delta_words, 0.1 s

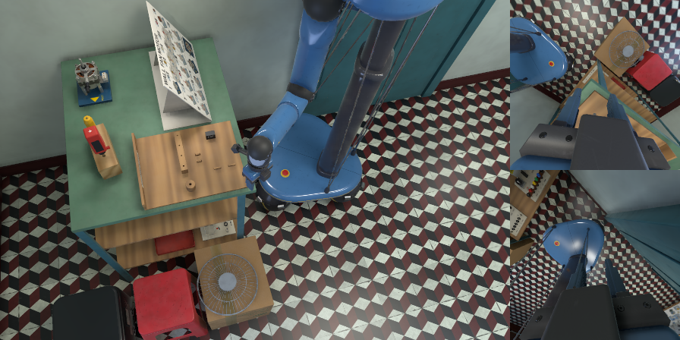R 298 1281 1331, 0 100 0, 36 0 93, 37. L 56 1257 609, 0 100 0, -72 0 -69, 50. Base. Camera 1356, 4 89 46, 100 -4 0

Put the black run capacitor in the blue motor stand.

R right 0 L right 0 tipaway 0 B499496438
